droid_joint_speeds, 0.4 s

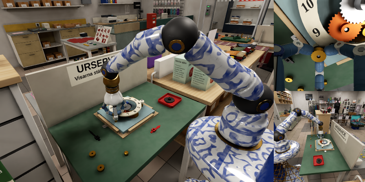R joints -51 47 -35 87 30 54 159, 531 241 62, 2 -2 -100, -89 -46 -1, 22, tips 0 -20 132, 15 9 133, -16 9 132. Torso joints 524. Base. Camera 11 580 549, 63 -60 -49, -70 -72 -2

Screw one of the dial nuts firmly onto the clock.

[0.28, -0.11, 0.44, 0.00, -0.38, -0.11, -1.61, 0.73, 0.000, -0.016, 0.001, 0.021, 0.014, -0.001, -0.022, 0.013, 0.001, 0.000, 0.000, 0.000, 0.000]
